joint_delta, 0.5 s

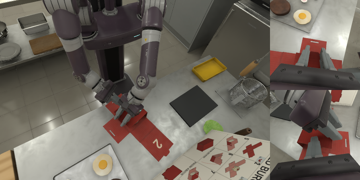R joints 20 20 50 104 120 51 6, 469 -177 83, 66 48 -58, 59 -80 0, 0. L joints -32 50 29 52 -127 -31 -84, 534 -215 79, 16 -59 -79, -96 -28 1, 33. Torso joints 733. Base. Camera 744 -300 714, -43 29 -85, 47 88 6

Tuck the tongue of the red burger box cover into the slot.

R499501500499501498500500 L500501497500497499504515 B500500500
